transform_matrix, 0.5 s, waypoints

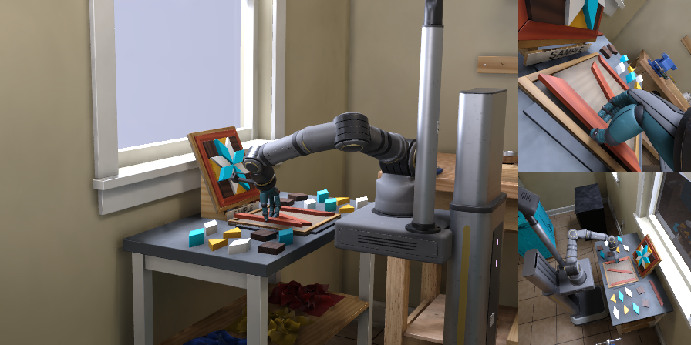R 419 103 38, 1 0 -100, 0 -100 0, 20, tips 13 22 104, 18 55 105, 4 54 105. Base. Camera -568 1890 527, 49 -85 -17, -87 -50 1
matrix: 1.000 0.003 0.006 0.419 0.003 -1.000 0.000 0.103 0.006 0.000 -1.000 0.038; gripper: 0.020; thumb: 0.013 0.022 0.104; index: 0.018 0.055 0.105; middle: 0.004 0.054 0.105
base: 0.000 0.000 0.000

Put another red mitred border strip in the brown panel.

matrix: 0.999 0.031 0.026 0.418 0.029 -0.998 0.046 0.101 0.027 -0.045 -0.999 0.035; gripper: 0.006; thumb: 0.012 0.026 0.104; index: 0.018 0.053 0.105; middle: 0.004 0.053 0.104
